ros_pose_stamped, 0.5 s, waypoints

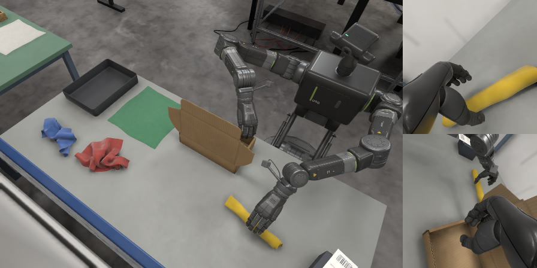R 494 -222 1004, 0 0 -100, 71 70 0, 25, tips 15 27 124, 21 67 125, 4 67 125, -13 67 121, -28 69 109. L 757 -26 902, 21 -4 -98, -96 19 -22, 74, tips 15 -3 125, 21 -91 126, 4 -93 125, -13 -94 121, -28 -96 107. Base. Camera 1171 -32 1883, -51 -31 -80, -55 83 3
right_pose: {position: {x: 0.4938, y: -0.2215, z: 1.0044}, orientation: {x: 0.385, y: 0.923, z: 0.000, w: 0.001}}
right_gripper: {position: 0.0252}
right_thumb: {thumb_x: 0.0150, thumb_y: 0.0268, thumb_z: 0.1241}
right_index: {index_x: 0.0208, index_y: 0.0669, index_z: 0.1255}
right_middle: {middle_x: 0.0041, middle_y: 0.0671, middle_z: 0.1252}
right_ring: {ring_x: -0.0128, ring_y: 0.0673, ring_z: 0.1214}
right_little: {little_x: -0.0277, little_y: 0.0691, little_z: 0.1090}
left_pose: {position: {x: 0.7570, y: -0.0262, z: 0.9016}, orientation: {x: -0.632, y: 0.767, z: -0.085, w: 0.070}}
left_gripper: {position: 0.0739}
left_thumb: {thumb_x: 0.0154, thumb_y: -0.0030, thumb_z: 0.1247}
left_index: {index_x: 0.0207, index_y: -0.0906, index_z: 0.1256}
left_middle: {middle_x: 0.0044, middle_y: -0.0932, middle_z: 0.1253}
left_ring: {ring_x: -0.0126, ring_y: -0.0938, ring_z: 0.1215}
left_little: {little_x: -0.0282, little_y: -0.0961, little_z: 0.1066}
base: {forward: 0.0000, left: 0.0000, turn_left: 0.000}

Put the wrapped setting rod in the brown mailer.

right_pose: {position: {x: 0.4937, y: -0.2214, z: 1.0043}, orientation: {x: 0.387, y: 0.922, z: 0.002, w: 0.001}}
right_gripper: {position: 0.0257}
right_thumb: {thumb_x: 0.0149, thumb_y: 0.0254, thumb_z: 0.1243}
right_index: {index_x: 0.0210, index_y: 0.0680, index_z: 0.1261}
right_middle: {middle_x: 0.0039, middle_y: 0.0679, middle_z: 0.1258}
right_ring: {ring_x: -0.0127, ring_y: 0.0672, ring_z: 0.1211}
right_little: {little_x: -0.0280, little_y: 0.0697, little_z: 0.1094}
left_pose: {position: {x: 0.7637, y: -0.0258, z: 0.8874}, orientation: {x: -0.638, y: 0.766, z: -0.060, w: 0.051}}
left_gripper: {position: 0.0586}
left_thumb: {thumb_x: 0.0153, thumb_y: -0.0123, thumb_z: 0.1247}
left_index: {index_x: 0.0207, index_y: -0.0850, index_z: 0.1257}
left_middle: {middle_x: 0.0044, middle_y: -0.0848, middle_z: 0.1253}
left_ring: {ring_x: -0.0126, ring_y: -0.0839, ring_z: 0.1214}
left_little: {little_x: -0.0277, little_y: -0.0865, little_z: 0.1089}
base: {forward: 0.0002, left: 0.0000, turn_left: 0.000}
